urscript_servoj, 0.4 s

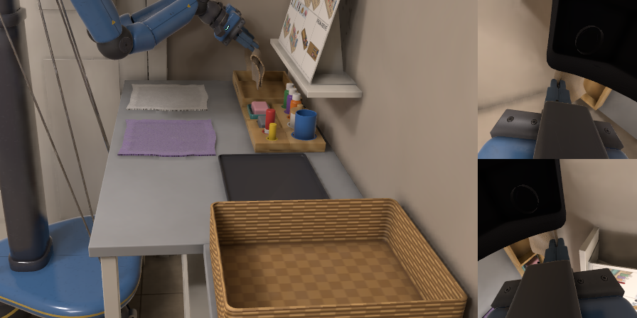R joints -43 21 88 -36 -69 -47, 608 111 186, 80 0 -60, 60 0 80, 4. L joints 3 2 115 3 -63 -93, 609 234 185, 80 0 -59, -59 0 -80, 4. Torso joints 687. Base. Camera 370 -1665 624, 11 90 -42, 99 -10 4
servoj([-0.7509, 0.3732, 1.5409, -0.6248, -1.2106, -0.8162]) # right
rq_move(243) # right
servoj([0.0548, 0.0338, 1.9994, 0.0523, -1.1007, -1.6284]) # left
rq_move(243) # left
set_torso([0.687])
set_base([0.000, 0.000, 0.0000])

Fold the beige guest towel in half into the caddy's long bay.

servoj([-0.6970, 0.4819, 1.3019, -0.6529, -1.0526, -0.7643]) # right
rq_move(252) # right
servoj([0.0697, 0.1475, 1.7942, 0.0733, -0.9804, -1.6518]) # left
rq_move(255) # left
set_base([0.000, 0.000, 0.0002])
